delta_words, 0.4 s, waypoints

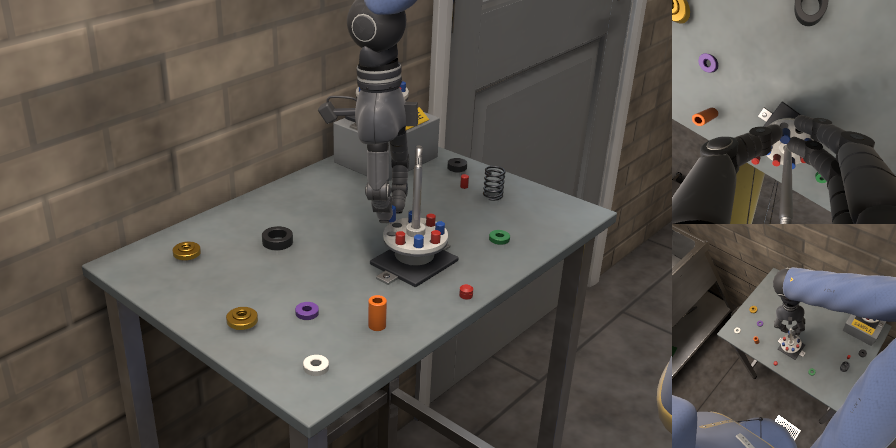R 66 588 1079, 6 100 -6, 21 5 98, 10, tips 0 -14 175, 15 22 178, -15 15 175. Camera 686, 0 50 87, 100 1 0

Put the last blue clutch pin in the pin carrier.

R down 4 near 4 tipaway 0 close 10t500503499i500500500m500496498
